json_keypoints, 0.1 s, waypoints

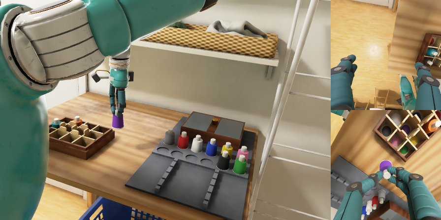R 434 -147 148, 2 2 -100, 77 64 3, 7, tips 0 -13 145, 12 11 146, -12 11 146. L 442 327 209, 0 0 -100, 0 -100 0, 126, tips 0 75 145, 12 -74 147, -12 -74 147. Base. Camera -318 -494 498, 90 22 -38, 27 -96 8
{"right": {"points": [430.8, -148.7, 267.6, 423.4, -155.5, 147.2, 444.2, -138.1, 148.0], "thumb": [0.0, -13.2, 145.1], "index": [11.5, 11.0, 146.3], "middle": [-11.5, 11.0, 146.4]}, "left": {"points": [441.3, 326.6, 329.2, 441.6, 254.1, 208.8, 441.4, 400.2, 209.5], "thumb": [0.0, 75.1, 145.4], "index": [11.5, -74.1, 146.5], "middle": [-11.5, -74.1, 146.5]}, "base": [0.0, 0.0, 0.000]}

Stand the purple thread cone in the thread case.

{"right": {"points": [425.3, -57.2, 267.5, 420.6, -61.2, 147.3, 435.9, -48.3, 147.9], "thumb": [0.0, -3.9, 141.5], "index": [11.5, 5.5, 144.0], "middle": [-11.5, 4.4, 144.1]}, "left": {"points": [441.0, 327.1, 329.1, 441.1, 254.0, 209.2, 440.9, 400.1, 209.0]}, "base": [0.2, 0.1, 0.000]}
